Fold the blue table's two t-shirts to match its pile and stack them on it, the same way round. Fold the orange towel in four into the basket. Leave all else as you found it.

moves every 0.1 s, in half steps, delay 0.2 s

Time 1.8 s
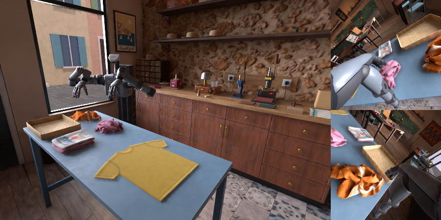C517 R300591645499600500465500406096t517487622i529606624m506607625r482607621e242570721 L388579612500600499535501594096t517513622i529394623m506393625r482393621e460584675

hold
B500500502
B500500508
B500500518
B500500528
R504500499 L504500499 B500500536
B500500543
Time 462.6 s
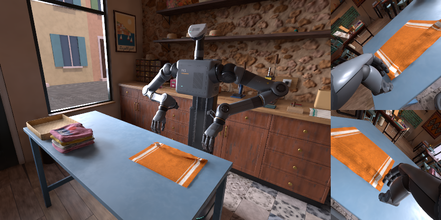C517 R488618515504600504446505416031t517523623i526570625m506570624r485570621e459572616 L557617464503600504570495571030t517476624i526430625m506429625r485430621e659538492

R477484470 L478484469
R491494489
L500500500
hold
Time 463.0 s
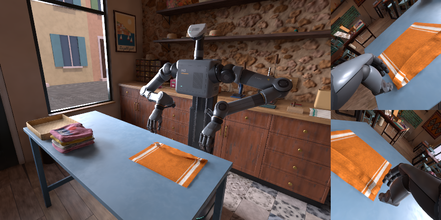C517 R484615510504600504446505416031t517523623i526570625m506570624r485570621e457572611 L553614459502600505570495572030t517476624i526430625m506429625r485430621e656537485

hold
hold
hold
L498500501
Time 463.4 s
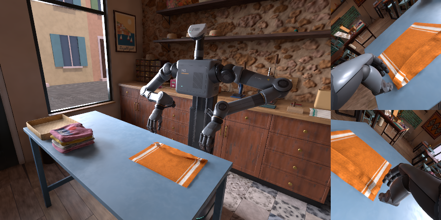C517 R484615510504600504446505416031t517523623i526570625m506570624r485570621e457572611 L553614459502600505570495572030t517476624i526430625m506429625r485430621e656537485

L498500501
hold
hold
L499502496500506503500t500502500i500498500m500499500r500498500
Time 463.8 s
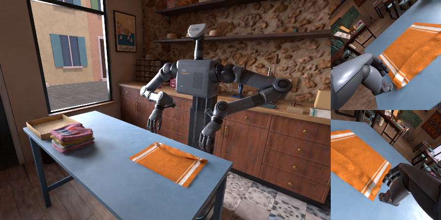C517 R484615510503600504446505416031t517523623i526570625m506570624r485570621e457572611 L553614459502600505570495572030t517476624i526430625m506429625r485430621e655538485

L500504490499514506500
R500500500 L500506484500520510500
L500506480501524512500m500499500
L498508478500526513500
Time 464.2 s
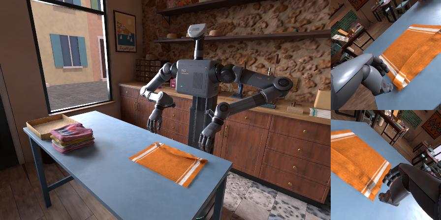C517 R484615510503600504446505416031t517523623i526570625m506570624r485570621e457572611 L553615456497600505578499563033t517478624i526428625m506429625r485428621e656534485

L497508477498528514500
L498508478500528513500
L500506477500528513500
L500508477500526513500
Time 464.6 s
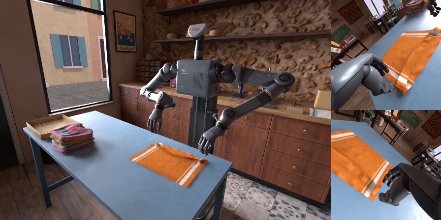C517 R484615510503600504446505416031t517523623i526570625m506570624r485570621e457572611 L552617452489599506589507545033t517478624i526428625m506428625r485428621e655528482

L498508478500526513500
L497508480500526513500
L500506480499522511500
L500504477499522511500e468480466
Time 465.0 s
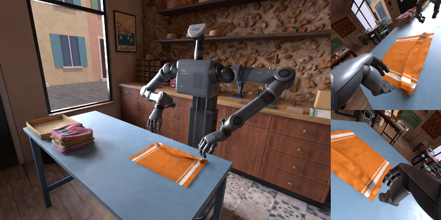C517 R484615510503600504446505416031t517523623i526570625m506570624r485570621e457572611 L551618448482598508595515528033t517478624i526428625m506428625r485428621e650522475

L500506477500524513500e470490468
R500500500 L501508479501526512500
L498510478500528513500
L498510478500528513500
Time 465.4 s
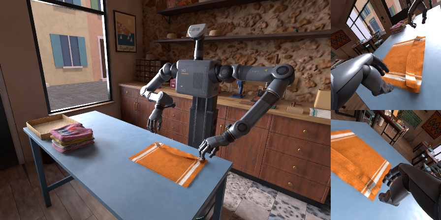C517 R484615510503600504446505416031t517523623i526570625m506570624r485570621e457573611 L551619442474596512596525508033t517478624i526428625m506428625r485428621e643519468

L498508478500528513500
L498508478500528513500
L497508477500526513500
L497508477500526513500
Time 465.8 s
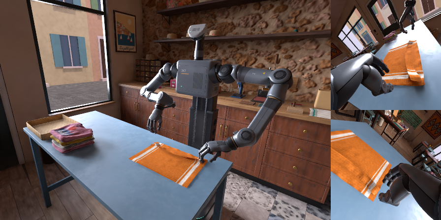C517 R484615510503600504446505416031t517523623i526570625m506570624r485570621e457573611 L551621438468593517594533489033t517478624i526428625m506428625r485428621e638525464

L498508478500528513500
L497508477500528513500
L497510477500528513500
L497508480500524510500
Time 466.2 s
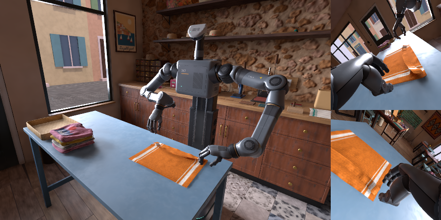C517 R484615510503600504446505416031t517523623i526570625m506570624r485570621e457573611 L550623432463590525584543468033t517478624i526428625m506428625r485428621e631533459

L498504484501518507500
L500502490499512506500
hold
hold
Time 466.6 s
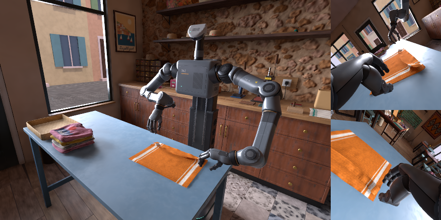C517 R484615510503600504446505416031t517523623i526570625m506570624r485570621e457573611 L549624430462588529577548458033t517478624i526428625m506428625r485428621e625540457

hold
hold
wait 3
R499502498t500497500i500503500m500503500r500503500 L498496504500494497500t500501500i500499500m500499500r500499500
R499504498502502499500 L499492508498488494500
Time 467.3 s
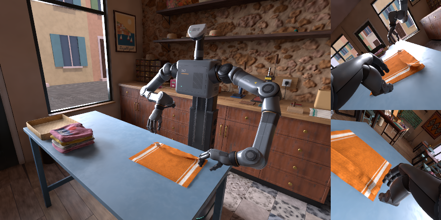C517 R484615510503600504446505416031t517523623i526570625m506570624r485570621e457573611 L549624430462588529577548458033t517478624i526428625m506428625r485428621e624540457

R499504498i500502500 L500488513497482490500
R499504496502504499500 L500486516497478487500t500501500
R499506496 L498488517497476487500
R498508494502504499500 L498490517496474485500
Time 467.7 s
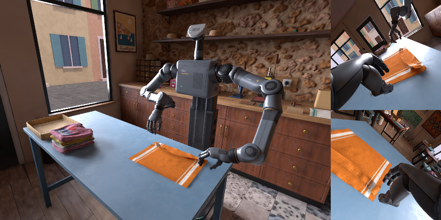C517 R484616509504600505445507417036t517521623i526573625m506573624r485573621e457573610 L549622432465591523585541468035t517479624i526427625m506427625r485427621e631533459

R498508494 L498490517496474485500
R498506494499504498500 L498490517497474487500
R499506496500504497500 L497492515497476487500
R498506497502504499500 L498494517496476485500
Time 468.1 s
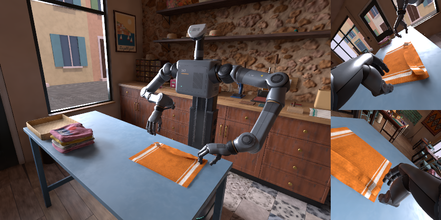C517 R484618508505600506443508418036t517521623i526573625m506573624r485573621e458575608 L549620435470594515593532483036t517479624i526427625m506427625r485427621e637525463

R496506495502504499500 L498494517496474485500
R496506495502504499500 L497494515497474487500
R498506494 L497496515497476487500
R499508496500504500500 L498498517496476485500
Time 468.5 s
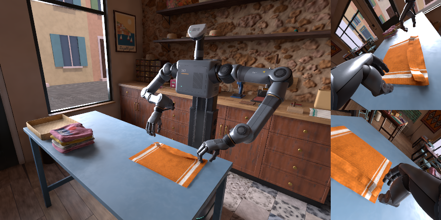C517 R483619507507600506440509420036t517521623i526573625m506573624r485573621e459576607 L549619438480598507598520503036t517479624i526427625m506427625r485427621e641520465

R499508496502504499500 L497496515496476485500
R498506497502504499500 L500496516496476485500
R496506495502504499500 L500498516496474485500
R498508494502504499500 L497500515497474487500
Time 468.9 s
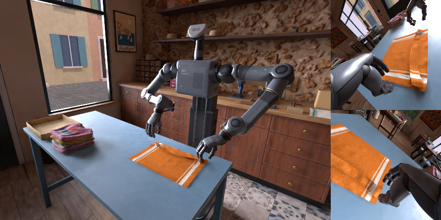C517 R483621506508599507438510422036t517521623i526573625m506573624r485573621e459577606 L549618442490599502597510521036t517479624i526427625m506427625r485427621e642517467

R498506494 L497500515499474488500
R499506496502504499500 L498500514503474490500
R499506496502504499500 L498502514504474492500
R498508494502504499500 L500504516503472495500
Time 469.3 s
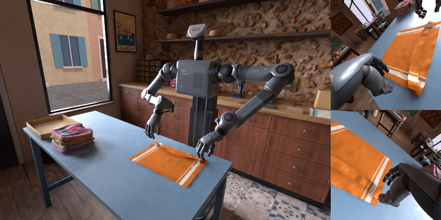C517 R482623505509599508436512424036t517521623i526573625m506573624r485573621e460578604 L549618445498600501591501541036t517479624i526427625m506427625r485427621e643518468

R496508495 L500506516505472496500
R498506497502504499500 L500506513505472496500
R499506496 L498508514505472493500
R498506494502504499500 L500510516505472493500
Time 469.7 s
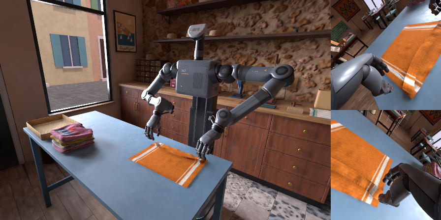C517 R482624504510599509434513426036t517521623i526573625m506573624r485573621e461579603 L549619448501600504581496559036t517479624i526427625m506427625r485427621e643521467

R496506495 L500510516505472496500
R496506495500504500500 L500512516505472496500
R498506494500504500500 L501514514503472495500
R498506494502504499500 L501514514505472493500
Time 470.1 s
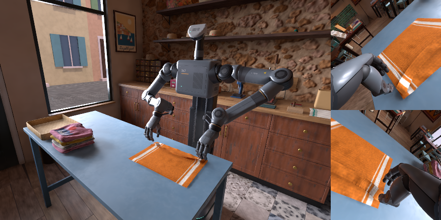C517 R481626503511599509432514428036t517521623i526573625m506573624r485573621e461579602 L549622451503600509566491575036t517479624i526427625m506427625r485427621e641526466

R499506496502504499500 L500516513506472495500
R499506496502504499500 L500516513505474496500
R499506496e498496494 L500512513502478496500
R499504498 L499508508502484496500
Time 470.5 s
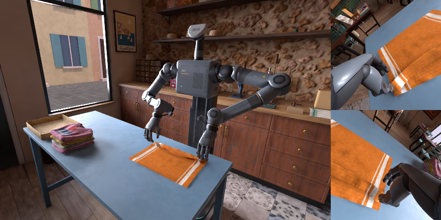C517 R481627502512599510430515430036t517521623i526573625m506573624r485573621e462580600 L549625455505599514548486587036t517479624i526427625m506427625r485427621e639532465

L501506504502492499500
R500502500
L500500500500500500500
hold
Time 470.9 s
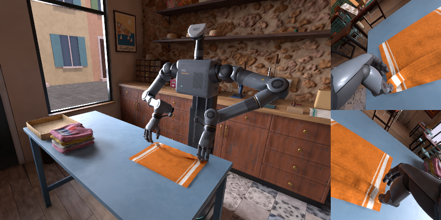C517 R481628501512599510430516430036t517521623i526573625m506573624r485573621e462580599 L549627456505599515541484590036t517479624i526427625m506427625r485427621e639535465

hold
hold
hold
R501498502
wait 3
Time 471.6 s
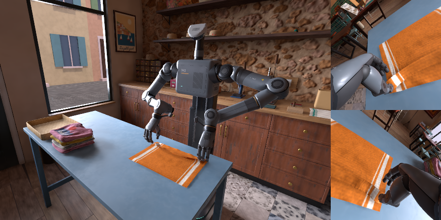C517 R481627501512599510430516430036t517521623i526573625m506573624r485573621e462580599 L549627456505599515541484590036t517479624i526427625m506427625r485427621e638535465

R500514500 L498512501
R500526500 L497524502
R502532499500502500500 L497530502
R502530499 L498528504
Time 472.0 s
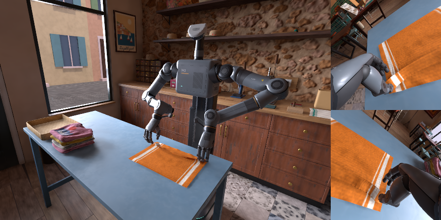C517 R481630501512599510430516430036t517521623i526573625m506573624r485573621e462580600 L548629456505599515541484590036t517479624i526427625m506427625r485427621e638537465

R507518505500500500500 L502516509
R511506511 L507504515
R514500515 L509500518
R515500516 L508500519
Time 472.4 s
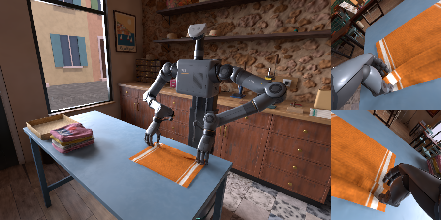C517 R483635503512599510430516431036t517521623i526573625m506573624r485573621e464581601 L549633458505599515541484590036t517479624i526427625m506427625r485427621e638540466

R515500516 L506500518
R514500515 L508500517
R513500513 L508500517
R513500513 L508500517
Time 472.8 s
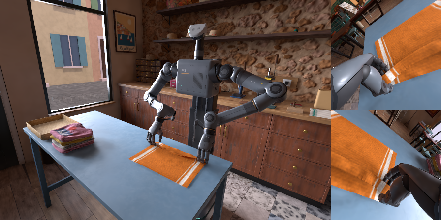C517 R486635506512599510430516431036t517521623i526573625m506573624r485573621e465581603 L551633462505599515541484590036t517479624i526427625m506427625r485427621e639540467

R509500508
L502500503
L500500500
R500500500
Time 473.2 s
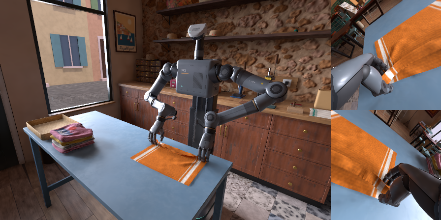C517 R487635507512599510430516431036t517521623i526573625m506573624r485573621e466582604 L552633464505599515541484590036t517479624i526427625m506427625r485427621e640540468

hold
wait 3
R499500498t500503500i500497500m500498500r500497500 L499500498t500497500i500504500m500503500r500503500
Rt500505500i500495500m500495500r500495500 Lt500495500i499506500m500506500r500505500
R499500498 L499500498t500495500i499506500r500505500
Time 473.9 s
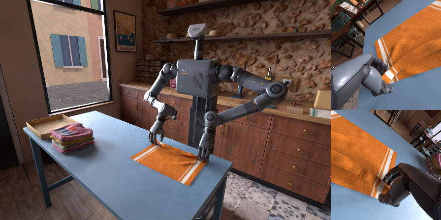C517 R487635507512599510430516431036t517521623i526573625m506573624r485573621e466582604 L551633464505599515541484590036t517479624i526427625m506427625r485427621e640540468

R498500497t500504500i500495500m500495500r500495500 L499500496t500495500i499507500m500506500r500505500
Rt500503500i500495500m500495500r500495500 Lt500496500i499507500m500506500r500505500
R497498500t500503500i500495500m500495500r500495500 L498498497t500496500i499507500m500506500r500505500
R497498500t500503500i500495500m500495500r500495500 L498498497t500496500i499507500m500506500r500506500
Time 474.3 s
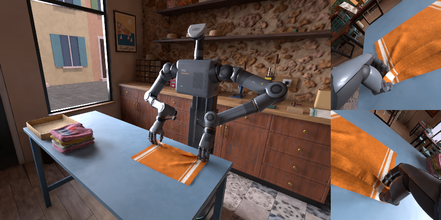C517 R487635507512599510430516431024t517526623i525566625m506567625r486566621e466582604 L551633463505599515541484590021t517473624i525436625m506435625r486434621e639540467

R498500497t500503500i500495500m500495500r500495500 Lt500495500i499507500m500506500r500506500
R498500497t500503500i500495500m500495500r500495500 L500500497t500495500i499507499m500506500r501506500
Rt500503500i500495500m500495500r500495500 L499500496t500495500i499508499m500506500r501506500
R497500500t500504500i499495500m500495500r500495500e492496496 L498500497t500495500i499507499m500506499r501506500
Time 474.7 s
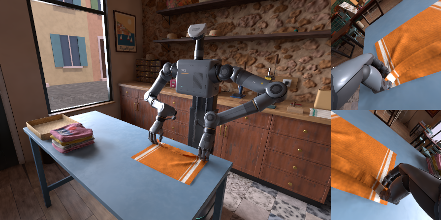C517 R486635506512599510430516431016t517529623i525561625m506562625r486561621e466582604 L551633463505599515541484590009t517468624i524443626m506442625r486440621e639540467

Rt500504500i499495500m500495500r500495500 L498500497t500495500i499506499m500506499r501506500
R499500498t500504500i499494500m500495500r500495500 Lt500495500m500506500r501506500
R499498498t500504501i499494500m500494500r500495500 L499498498t500493499m500505500r501506499
R499498498t500504500i499493499m500494500r500495500 L499498498t500492499
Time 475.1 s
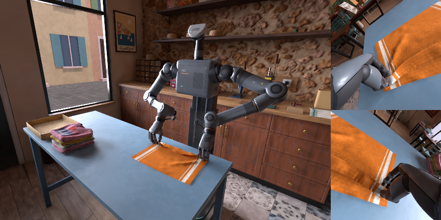C517 R486635506512599510430516431005t517534623i524554625m506555625r487554621e465581603 L550633462505599515541484590000t517464624i524449625m506450625r487449622e639540467

Rt500506500m500494500r500495500 Lt502484495i499509497m500504498
Rt500508499m500495499 Lt503471488i499517493m500508495
Rt500511497i500495498m500496498 Lt505462480i498524488m500512493
Rt502525491i499486494m500491495
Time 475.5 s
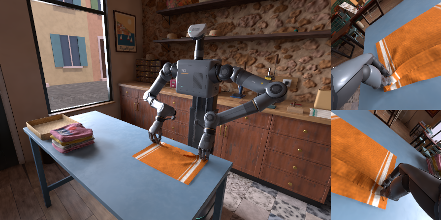C517 R486634506512599510430516431001t517534625i524550625m506551626r487549621e465581603 L550633461505599515541484590000t517463625i524449625m506451625r487453621e639540467

Rt504536483i498480490m500487493 Lt506464481i498522489
Rt505540480i498478489m500486492
hold
Rt505539481
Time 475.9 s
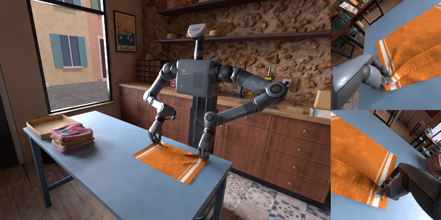C517 R486634506512599510430516431000t517535625i524550625m506551626r487548621e465581603 L550633462505599515541484590000t515460624i524451624m506451625r487453621e639540467

hold
R499498498 L500498497
R496480495497496502500 L497482492497504502500
R491462489495494507500 L490462487492508503500
R490454487495494507500 L488454484491510505500
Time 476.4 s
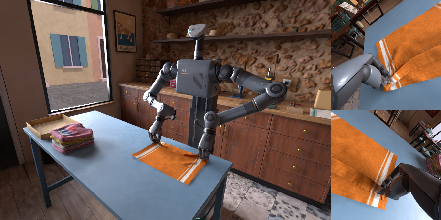C517 R485631505510599509431514429000t517536625i524550625m506551626r487548621e464581603 L550630460504599514543486589000t515460624i524451624m506451625r487453621e639539467

R490454487494492505500 L488454481491510505500
R490454487492492506500 L488454481492510503500
R490458487493494508500 L489458486492510503500
R494474492 L493474491e502476496
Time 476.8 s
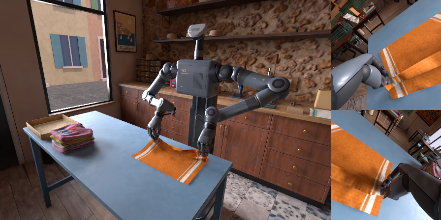C517 R483621502505600504434507425000t517536625i524550625m506552626r487548621e461579602 L547620456502600507550493586000t515460624i524452624m506451625r487453621e641532466

R499490498498498501500 L498490497498502501500
hold
hold
hold
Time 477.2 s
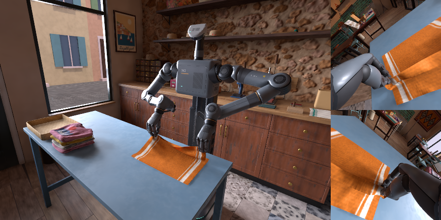C517 R482619501504600503435505424000t517536624i524550625m506552626r487548621e460578602 L546618455501600505552495585000t515460624i524452624m506451625r487453621e641529466

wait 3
R494494492 L496490495500502500500
R488486481e488492484 L489476489498504501500
R482478471498498501500e484490477 L482460481497504502500
R477474464497496502500 L477450474497506502500
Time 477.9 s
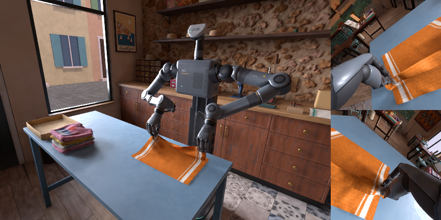C517 R481618500504600503435505424000t517536624i524550625m506552626r487548621e459578600 L546616455501600505553495585000t515460624i524452624m506451625r487453621e640528466

R476472463497496502500 L475448471497508502500
R476470463497498502500 L475448469497508502500
R476470463497498502500 L475448469497506502500
R476470463497498502500 L474448470497506502500
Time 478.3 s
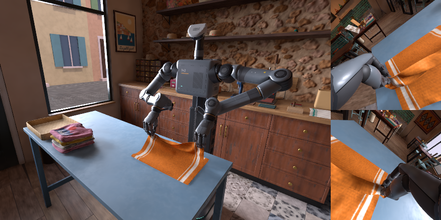C517 R476612491502600502437502422000t517536624i524550625m506552626r487548621e457576593 L540604448500600503558498582000t515461624i524452624m506451625r487453621e640522465

R474470464497496502500 L473450468496508501500
R473468463 L473452465496508501500
R476470463496498501500 L473454465497506502500
R476470463 L473454465
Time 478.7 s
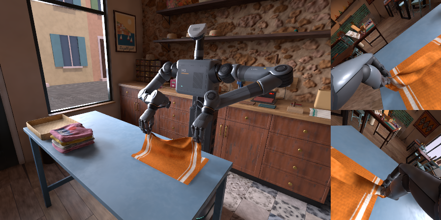C517 R471606484500600500439500421000t517536624i524550625m506552626r487548621e455574587 L535594442499600500561500579000t515461624i524452624m506451625r487453621e638518463

R476468466497498502500e487484470 L471452467498502501500
R477466467e485482468 L473452465
R477466467498500501500 L473452465498500501500
R477464467 L473452465497500502500
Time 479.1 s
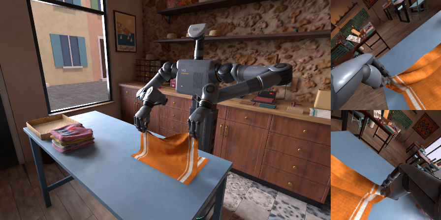C517 R465599476499600498439498420000t517536624i524550625m506552626r487548621e452571580 L529584434498600499563502577000t515461624i524452624m506451625r487453621e635516461

R477464467498500501500 L472454464
R476466466 L472456461
R474470464497500502500 L471462459498500501500e472496484
R473476463e494480469 L468466456
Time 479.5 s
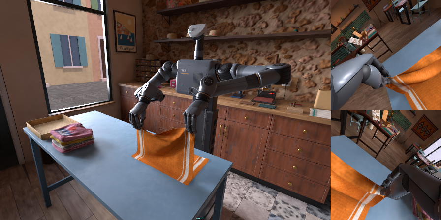C517 R460592469499600497439497420000t517536624i524550625m506552626r487548621e451568573 L523574426497600498563504577000t515461624i524452624m506451625r487453621e630517458

R471484459 L464474454497500502500
R472492458498500501500 L463484453
R477508467 L468504456
R483520475 L474516464
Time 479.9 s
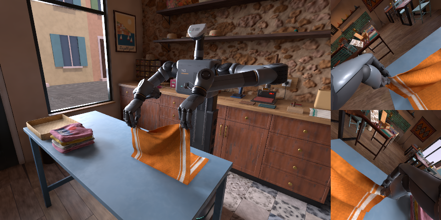C517 R454587460498600496439496421000t517536624i524550625m506552626r487548621e450564566 L515567417496600497563505577000t515461624i524452624m506451625r487453621e622517453

R490526487 L485526481
R498524497 L493526495
R502514503 L501516502
hold
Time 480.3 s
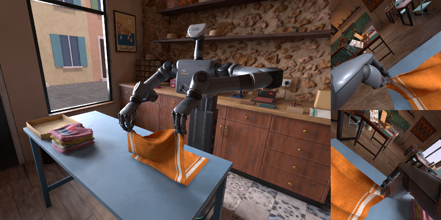C517 R450592455497600496439495421000t517536624i524550625m506552626r487548621e451565564 L510571410496600497563505577000t515461624i524452624m506451625r487453621e618521451

L501500502
hold
hold
R500500500
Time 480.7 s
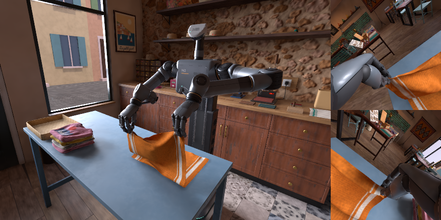C517 R451593455497600496439495421000t517536624i524550625m506552626r487548621e451565565 L511572410496600496563506577000t515461624i524452624m506451625r487453621e618522451

R500500500
hold
hold
hold
